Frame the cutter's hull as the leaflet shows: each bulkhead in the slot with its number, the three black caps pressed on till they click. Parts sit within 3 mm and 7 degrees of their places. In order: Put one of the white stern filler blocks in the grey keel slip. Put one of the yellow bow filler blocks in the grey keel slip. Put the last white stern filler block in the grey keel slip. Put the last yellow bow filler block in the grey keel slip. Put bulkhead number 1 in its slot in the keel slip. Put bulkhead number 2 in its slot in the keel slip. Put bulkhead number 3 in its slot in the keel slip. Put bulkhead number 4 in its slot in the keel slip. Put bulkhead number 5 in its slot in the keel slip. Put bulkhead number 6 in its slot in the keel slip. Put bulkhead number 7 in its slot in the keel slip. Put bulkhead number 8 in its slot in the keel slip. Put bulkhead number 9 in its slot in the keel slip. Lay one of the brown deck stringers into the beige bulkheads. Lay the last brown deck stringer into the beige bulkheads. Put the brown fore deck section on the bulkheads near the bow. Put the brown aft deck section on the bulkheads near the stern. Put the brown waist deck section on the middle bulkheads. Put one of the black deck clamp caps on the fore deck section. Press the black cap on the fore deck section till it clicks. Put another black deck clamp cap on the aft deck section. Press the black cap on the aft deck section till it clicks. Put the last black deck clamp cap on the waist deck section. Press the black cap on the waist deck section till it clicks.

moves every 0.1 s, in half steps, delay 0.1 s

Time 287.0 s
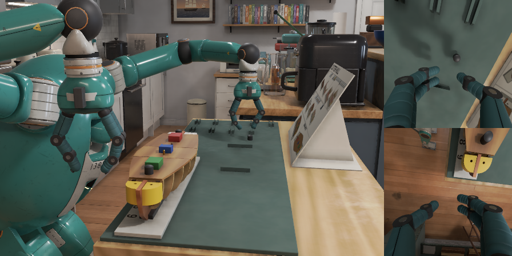C513 R459559421500600500600500501035t500473646i512525646m488526646e387519418 L550583600500600501600500507032t500526646i512476646m488476646e495524652

L510514510501498499500
hold
L500500500
hold
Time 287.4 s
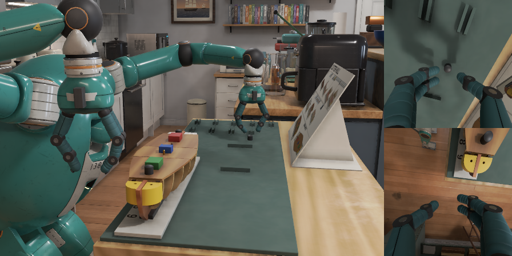C513 R459559421500600500600500501035t500473646i512525646m488526646e387519418 L553587604500600501600500510033t500526646i512476646m488476646e495526652

L500502500t500499500
L500514500500498500500t500495499i500503500m500503500
L500526500t500496500
L499530499t500495500i500505500m500505500
L499526499t500498500i500502500m500502500
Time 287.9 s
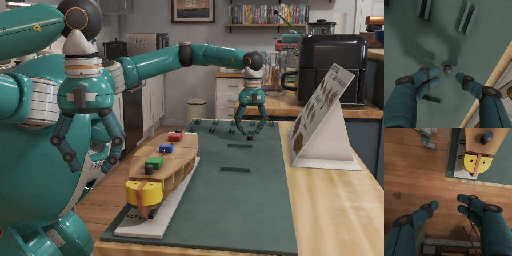C513 R459559421500600500600500501035t500473646i512525646m488526646e387519418 L553590604500600501599500510028t500523645i512478646m488477646e496527652

L500514500t500494498i500504499m500504499
Lt500498500i500501500m500501500
L500500500t500500501
Lt500497501i500504501m500504501
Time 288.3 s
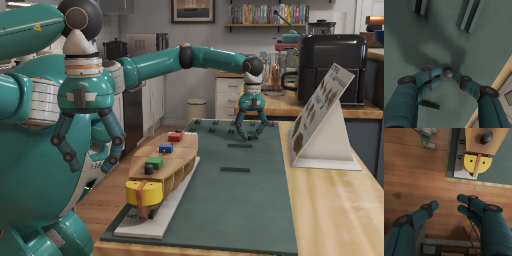C513 R459559421500600500600500501035t500473646i512525646m488526646e387519418 L553593604500600501599500510020t500518645i512481646m488481646e496528652

Lt500496500
Lt500495500i500505500m500505500
Lt500499500i500501500m500501500
Lt500496499i500504499m500503499
Lt500493497i500505498m500505498
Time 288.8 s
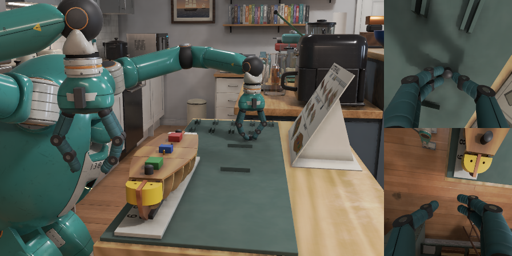C513 R459559421500600500600500501035t500473646i512525646m488526646e387519418 L553593604500600501599500510014t500515646i512484647m488485647e496528652

hold
Li500506498
L500492500i500507498
L500476500t500496499e499482496
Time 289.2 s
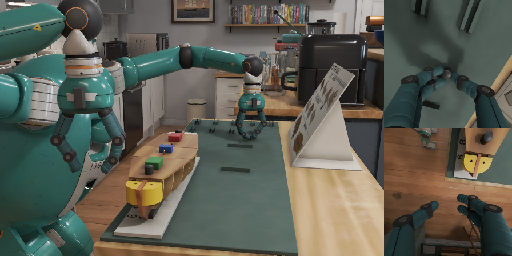C513 R459559421500600500600500501035t500473646i512525646m488526646e387519418 L553593604500600501599500510009t500513645i512484647m488489645e496528652

L492462483e497476494
L477454456
L463458430
L456466417
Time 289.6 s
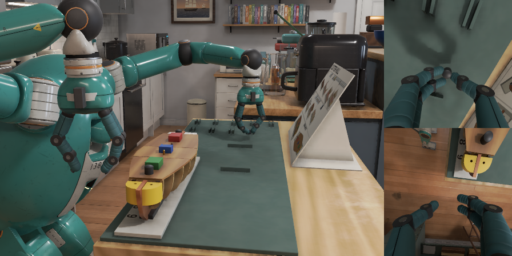C513 R459559421500600500600500501035t500473646i512525646m488526646e387519418 L550586600500600501599499510009t500513645i512484647m488490645e496524651

L452474413
L454476411499498501500
L454476411
L454476411
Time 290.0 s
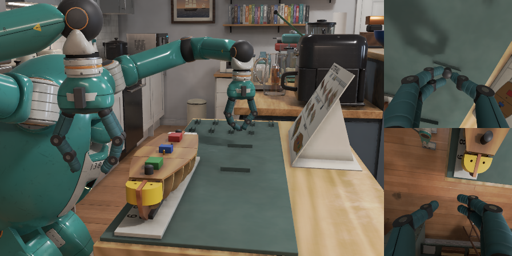C513 R459559421500600500600500501035t500473646i512525646m488526646e387519418 L540579581500600501599499511009t500513645i512484647m488490645e499521644

L452476410500498500500e518476444
L452476410
L454476411
L454476411
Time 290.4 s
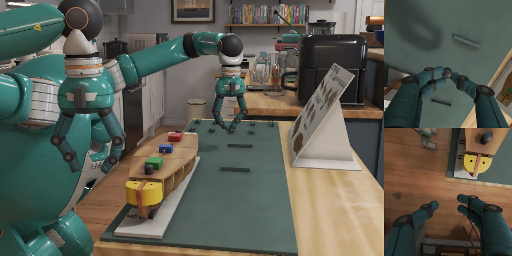C513 R459559421500600500600500501035t500473646i512525646m488526646e387519418 L530574561501600501599499512009t500513645i512484647m488490645e503517631

L454474411500498500500
L452474410
L454476411499498501500
L455478416
